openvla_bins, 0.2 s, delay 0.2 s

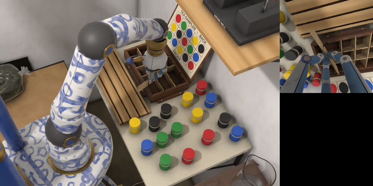R 52 -62 1385, -2 57 82, 29 -78 55, 0, tips 0 -7 145, 8 5 147, -5 2 146. Base. Camera 2054, 1 -57 -82

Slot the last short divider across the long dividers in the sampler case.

138 126 134 127 137 140 45 128 128 128 128 128 128 128 128 128 128 128 128
